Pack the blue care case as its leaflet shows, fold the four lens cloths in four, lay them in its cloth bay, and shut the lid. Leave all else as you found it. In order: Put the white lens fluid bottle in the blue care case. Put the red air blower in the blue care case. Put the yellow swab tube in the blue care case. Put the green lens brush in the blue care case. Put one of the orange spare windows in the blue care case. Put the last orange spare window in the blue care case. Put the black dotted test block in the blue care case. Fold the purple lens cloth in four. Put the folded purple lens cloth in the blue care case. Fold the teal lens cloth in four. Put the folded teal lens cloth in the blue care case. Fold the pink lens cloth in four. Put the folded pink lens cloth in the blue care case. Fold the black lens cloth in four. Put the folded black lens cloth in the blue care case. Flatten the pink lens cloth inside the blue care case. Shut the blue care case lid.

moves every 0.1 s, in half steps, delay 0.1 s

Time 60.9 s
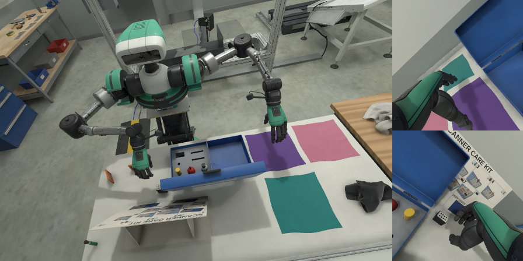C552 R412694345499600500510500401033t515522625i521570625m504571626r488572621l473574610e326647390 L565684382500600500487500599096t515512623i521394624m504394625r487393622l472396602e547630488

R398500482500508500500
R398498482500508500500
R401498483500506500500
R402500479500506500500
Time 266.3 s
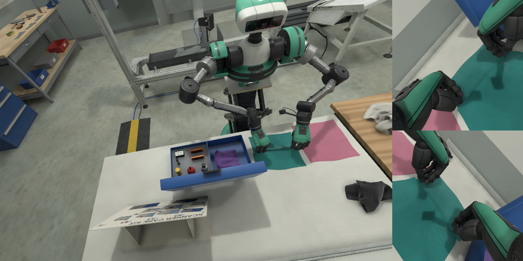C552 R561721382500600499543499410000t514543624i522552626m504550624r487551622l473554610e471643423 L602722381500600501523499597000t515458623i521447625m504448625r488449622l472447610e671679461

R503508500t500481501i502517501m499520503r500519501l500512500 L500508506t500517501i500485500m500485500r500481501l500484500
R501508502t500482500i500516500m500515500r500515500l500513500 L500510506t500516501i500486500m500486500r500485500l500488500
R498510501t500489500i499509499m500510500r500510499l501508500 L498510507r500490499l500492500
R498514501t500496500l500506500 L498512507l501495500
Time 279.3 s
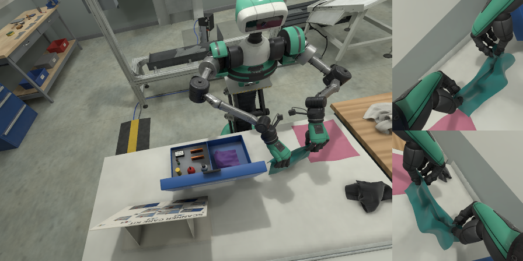C552 R571701352502600497567497426001t515540623i521554625m504558625r487551622l472552609e483638418 L608702366500600497497503600000t515460623i521447625m505448624r487453622l472451609e666672451

R487500543508502506500 L487502543510502499500
R485502544507502505500 L487502543510502499500
R484502543507502508500 L486500541510502499500
R484502543508502506500 L487500540510502499500e505494503
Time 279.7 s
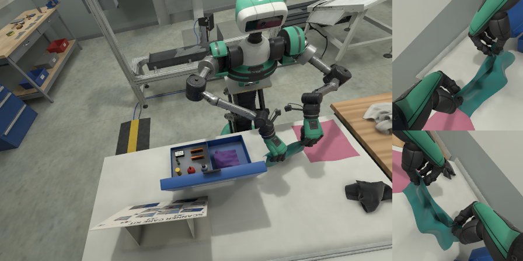C552 R568701361498600502566503425001t515540623i521554625m504558625r487551622l472552609e479636419 L605702375500600504498496600000t515460623i521447625m505448624r487453622l472451609e667673453

R487502543508502506500 L487502540510502499500e505494503
R487502543508502506500 L486502541510502499500
R487502543508502506500 L487502543511502501500
R487500543508502506500 L486500541511502501500
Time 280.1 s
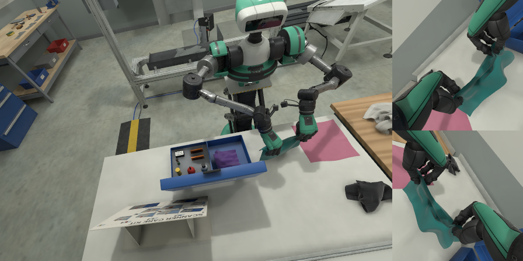C552 R565701370493600507564510424001t515540623i521554625m504558625r487551622l472552609e476635421 L602703384500599510499490599000t515460623i521447625m505448624r487453622l472451609e667672453

R485502544508500506500e487488509 L486502541510502499500
R486502541508502506500e487488509 L486502541510502499500
R486502541508502506500e487488509 L487502543510502499500
R487500543508502506500 L488502542511502501500
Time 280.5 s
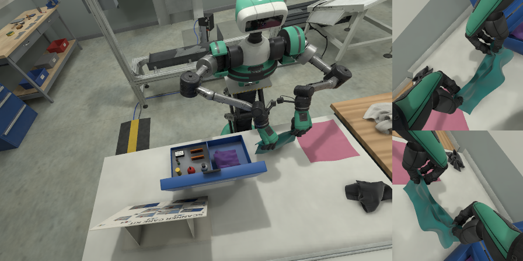C552 R562702379489599513563517424001t515540623i521554625m504558625r487551622l472552609e473633423 L599703392501599517500483599000t515460623i521447625m505448624r487453622l472451609e667673454

R486500541507502508500 L487504540511502501500
R487504540508502506500 L487506537510502499500
R489510536509500508500 L489510530513502500500
R491514529511500509500 L491514523516500500500
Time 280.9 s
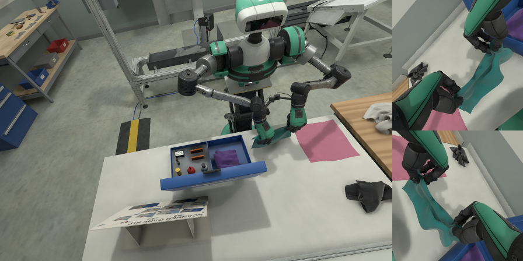C552 R559703388485597518561523424001t515540623i521554625m504558625r487551622l472552609e471632424 L596704401501597524502476597000t515460623i521447625m505448624r487453622l472451609e667674454

R494520521512500511500 L493520519516500500500
R495522515515500511500 L495524515516500500500
R497526508515500511500 L498528504516500500500
R500528500512500511500 L502528493516500500500
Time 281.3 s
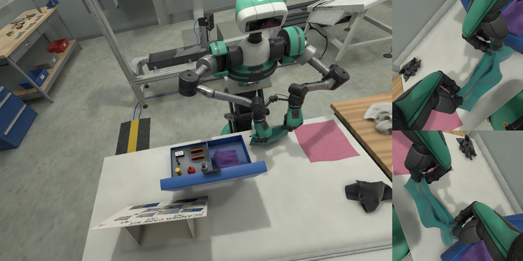C552 R557706392478594526559534427001t515540623i521554625m504558625r487551622l472552609e474633422 L594708405500594535502465594000t515460623i521447625m505448624r487453622l472451609e665676453

R505528485509500508500 L507526481513500500500
R509524471508500506500 L511522470508500501500
R511520461 L514518461504500499500
R513516460 L514514459
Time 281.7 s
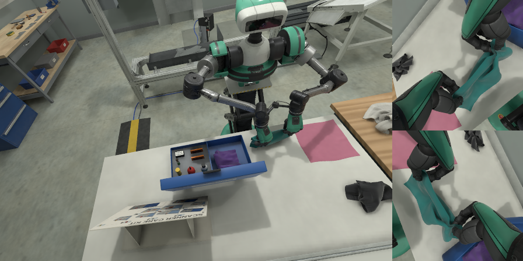C552 R559712389473591533557542430000t515540623i521554625m504558625r487551622l472552609e481636419 L596713401500591542501458591000t515460623i521447625m505448624r487453622l472451609e663677451

R513514457 L516512457
R512512458 L514512459
R512514458 L514516459e495492491
R512518458 L514518459
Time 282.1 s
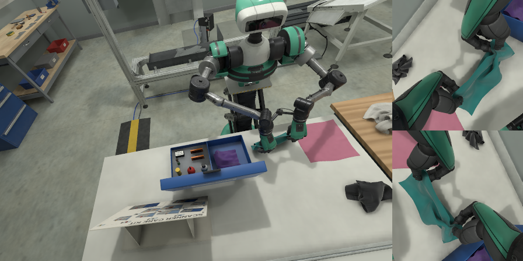C552 R561715381473590533557543430000t515540623i521554625m504558625r487551622l472552609e486638416 L598716392501590543501457590000t515460623i521447625m505448624r487453622l472451609e661676449

R512520458 L516518460
R513522460 L514520461
R513520460 L514520461
R511520461 L514520461
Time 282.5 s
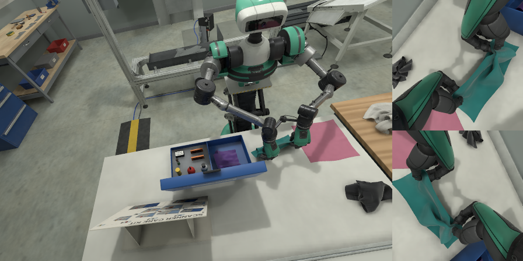C552 R564719373473590533557543430000t515540623i521554625m504558625r487551622l472552609e493642414 L601720384501590543501457590000t515460623i521447625m505448624r487453622l472451609e658676447

R510520462 L514518464
R510520465 L513518465
R508514472 L511514472
R503510479498500501500 L509510479
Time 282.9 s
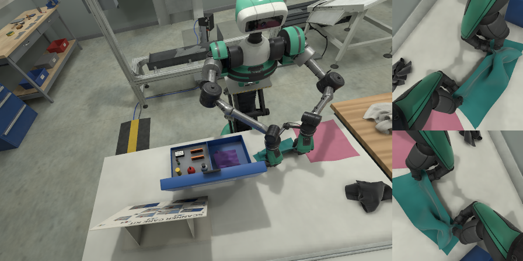C552 R567723365473590533557543430000t515540623i521554625m504558625r487551622l472552609e499646413 L604725377501590543501457590000t515460623i521447625m505448624r487453622l472451609e656677445

R501504489
L503500495
hold
R499500498
hold
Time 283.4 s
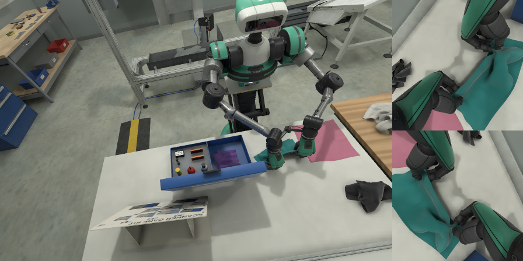C552 R567724363473590533557543430000t515540623i521554625m504558624r487551622l472552609e501647413 L604726375501590543501457590000t515460623i521447625m505448624r487453622l472451609e655677445

hold
R500498497 L503498497r500499500l500499500
Rt501500500i500501500m500505501r499508501l498508502 L503496497t500500499i500499500m499494501r499491501l497492502
R500496494t500483502i500518502m500517502r499522502l498520502 L503494495t500517502i500483501m499480502r498476502l497479503
R502494493t500471502i500525501m500522501r499532500l500528500 L503494492t500529502i500472501m500470501r500470501l500467500
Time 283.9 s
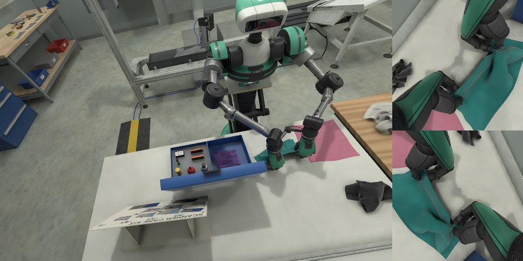C552 R567724363473590533557543430003t515539623i521555625m504561625r487555622l471557611e501647413 L605725375501591543501457591000t515460623i521446625m504445625r487447622l470446611e655676445

R505492490t500472501m500516500r501524499l501522499 L504494489t500528501i500477500r500473499l503474498
R504492489i500515498m500512499r501512498l501513499 L504492489i500484499m500486499r502485498l503485497
R504494489t500494499i500508499r501504499l501507499 L504492489r501493498l501493498
R505494490 L504492489t500502500m500498500
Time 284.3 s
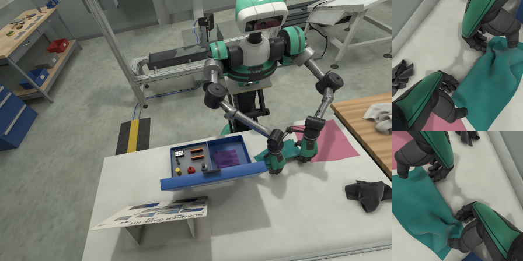C552 R568723361473590533557543430057t515510625i521581626m504582626r487583622l471584610e503647413 L606724373501591542501458591058t515490624i521418626m504417625r487417622l472416610e654675444

R506492489m500501500l501502499 L504494489r500499500
R505492488 L504492489
R504492489 L504492489
R503492492 L502490490
